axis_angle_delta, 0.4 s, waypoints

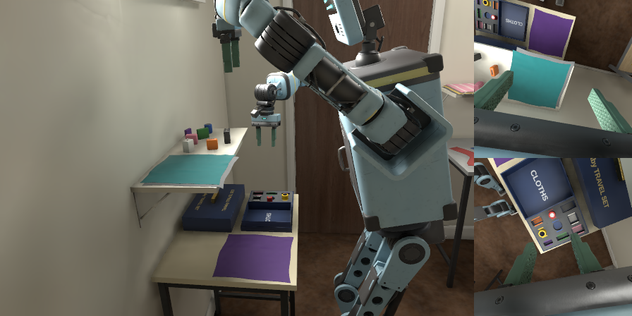R 374 -274 295, 2 12 -99, 98 -22 0, 51. L 417 116 656, 0 0 -100, 0 100 0, 110. Base. Camera 230 1091 751, 18 -92 -35, -98 -17 -8

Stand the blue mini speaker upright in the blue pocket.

right position: 1.8 -0.9 8.8; rotation: 0.16 -0.02 -0.99 6.3
left position: -0.1 0.0 0.1; rotation: -0.05 -0.99 -0.16 0.1
base: 0.0 0.0 0.0
